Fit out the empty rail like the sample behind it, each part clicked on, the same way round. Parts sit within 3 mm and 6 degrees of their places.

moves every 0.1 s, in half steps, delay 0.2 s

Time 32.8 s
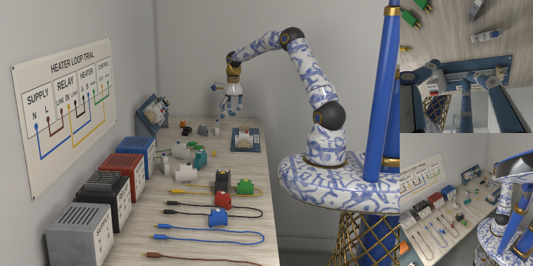C519 R530631701496600501559502580036t500438647i508504647m493504646e584547644

R450514575505436504500
R454520571505440504500
R466526549503456503500
R480526528503474503500
R492514514502488501500
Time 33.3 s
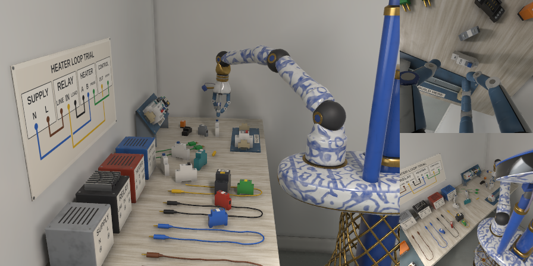C519 R518635720492600501508500600036t500438647i508504647m493504646e573572656

hold
hold
hold
hold
hold
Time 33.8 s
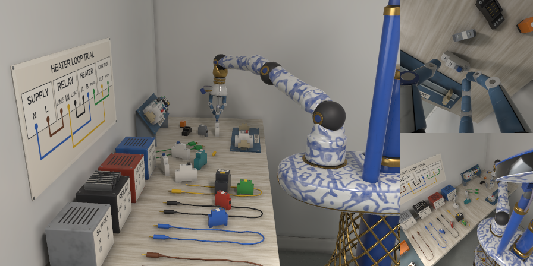C519 R516637722492600501500499600036t500438647i508504647m493504646e571577657

R500510500
R500522500501502498500
R500538500
R498544499
R500540500498500499500
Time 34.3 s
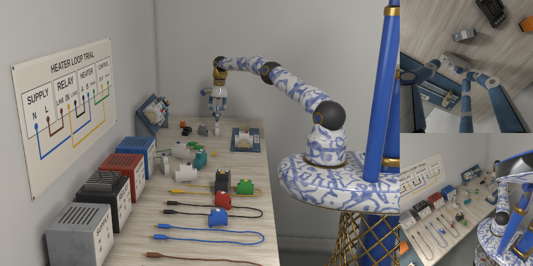C519 R516642722492600501501499600036t500438647i508504647m493504646e571577657

R500530500
R500516500
hold
hold
hold
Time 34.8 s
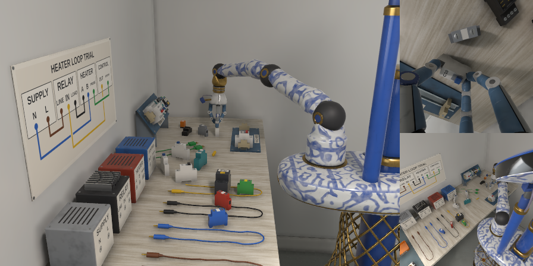C519 R516648722493600500501500600036t500438647i508504647m493504646e571580658

Rt500519500i489494491m511494491
hold
Rt500515499i489495491m510495491
Rt500522497i489494490m511494490
Rt500529495i488493490
Rt500528495i488493490
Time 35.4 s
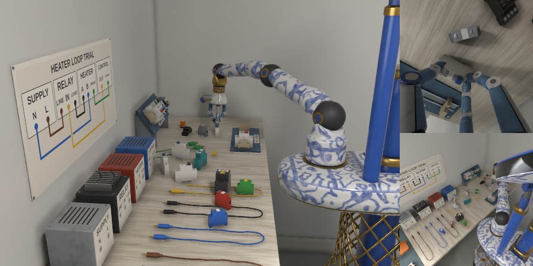C519 R516648722493600500501500600027t500449647i506505644m495505643e571580658

Ri485489487m515488487
Rt500523495i483484484m518484484
hold
Rm517484484
Rt500524495i482485485
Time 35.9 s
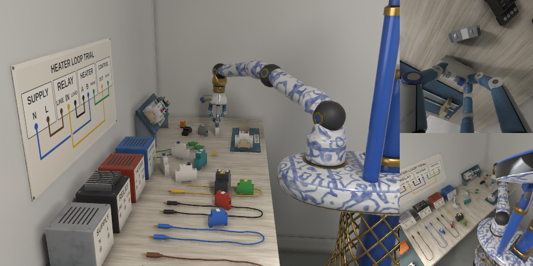C519 R516648722493600500501500600027t500451647i506506643m495506643e571580658

hold
R501496498m517486485
R503484497500502500500
R506468492500508500500
R520454475502528501500
R535448456502548501500
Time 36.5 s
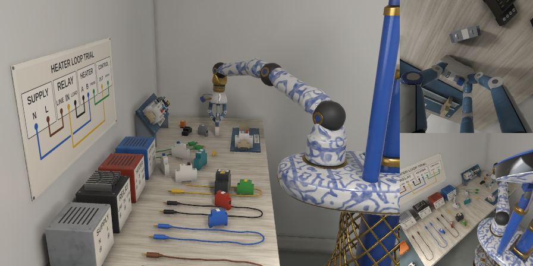C519 R517646721493600501503500600027t500451647i506506643m495506643e572577658

R546454442500560500500e551388462
R546468439500562500500
R546480439498564499500
R547484438498564499500
R546488437497564500500
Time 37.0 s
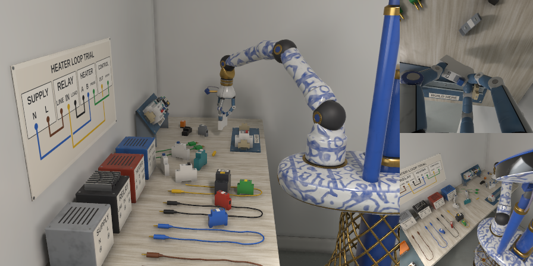C519 R527636708494600505551498586027t500451647i506506643m495506643e583550647

R546490437499564502500
R546492437498566499500
R546496437498566499500
R546500439498564499500
R546504439498564499500
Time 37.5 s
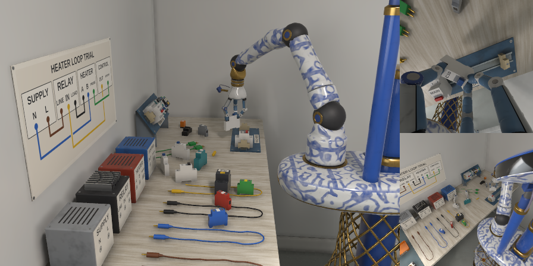C519 R540634692498600507591499542027t500451647i506506643m495506643e588535631

R544512438498564499500e517474457
R543518443498560499500
R531524461498542499500
R513528480498522499500
R503520493
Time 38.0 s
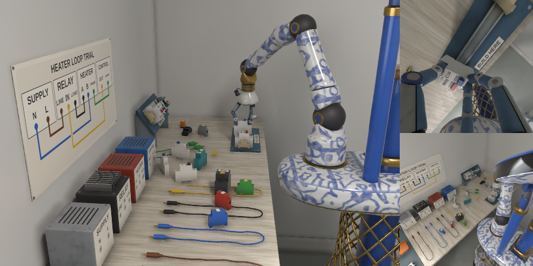C519 R551638677502600506600499492027t500451647i506506643m495506643e591529621

hold
hold
hold
R500510497501500506500
R499520492501498508500
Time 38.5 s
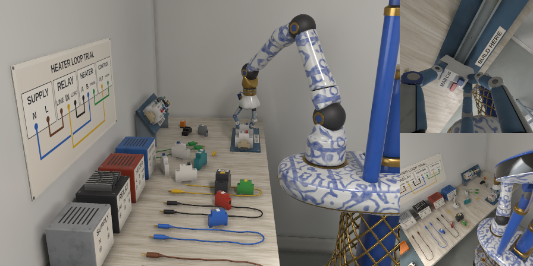C519 R551641676502600506599498489027t500451647i506506643m495506643e590529622

R500526490499498507500
R499528492501498506500
R499530494
R500526497
R501524498499500502500
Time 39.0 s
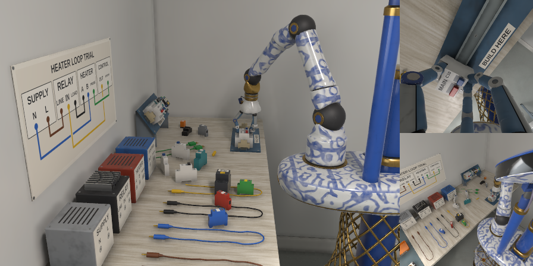C519 R551647675497600506599504490027t500451647i506506643m495506642e590530623

R500528500
R499528502t500525495
R499524502
R497514500
R497504500
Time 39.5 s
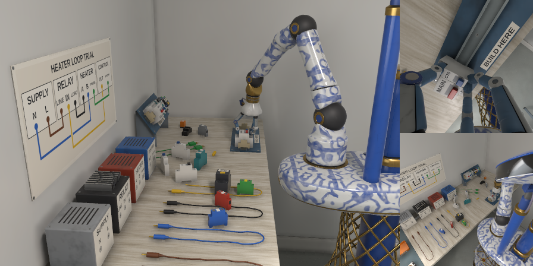C519 R551648674494600507599507490027t500451646i505506642m495506642e591530624

R499496502
R499492502
R499492502
Rm517485485
hold
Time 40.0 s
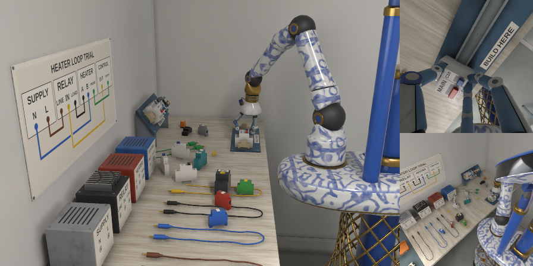C519 R551647674496600506599504490027t500451646i506506643m495506642e590530623

hold
R500494500t500493500i498495501m501495502
Rt500481499i500497502m499497503
Rt500473497i501497503m499497503
Rt500481498i500498501
Rt500500501i500496500m499496501
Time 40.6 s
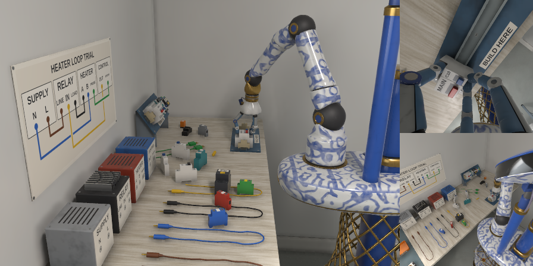C519 R551647674496600506599504490036t500439646i507506646m493506646e590530623

Rt500510501i500494499m499494500
Rt500510501i499493498m499492499
Rt500506501i499491498m499491499
Ri498491497m499491498
Rm499491498
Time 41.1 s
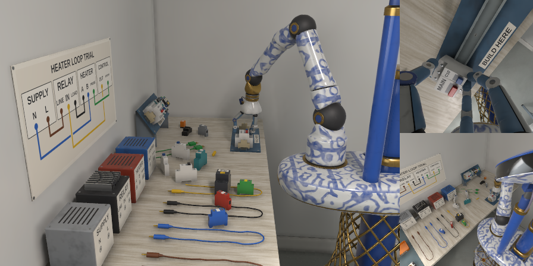C519 R552646674496600506599504489037t500436646i507505647m493504647e590530623

hold
hold
R500488500
R500472500500496500500
R481450492500480500500
R455438482498460499500i498505500m503504499
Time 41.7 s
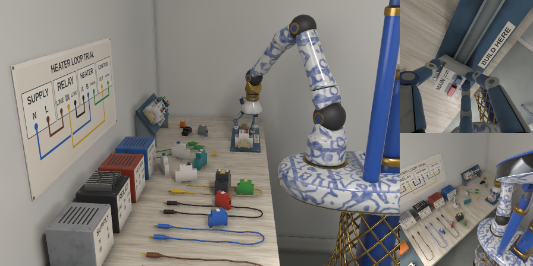C519 R552645675497600506599504490036t500438647i508501647m492502647e592529621

R435448476498444499500m505503497
R430468475498434499500i500506501m502505499
R429480474498432499500i500501500m501500500e489508514
R426484474498432499500
R426488474498432499500m500499500
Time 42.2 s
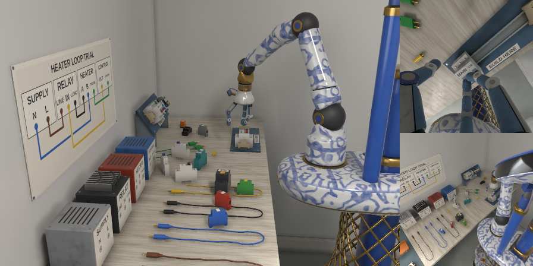C519 R539634669496600504594503533036t500438647i507505647m493506646e591528619

R426492471498432499500
R426494471498432499500
R426494474498432499500
R426496474498432499500
R424498473498432499500
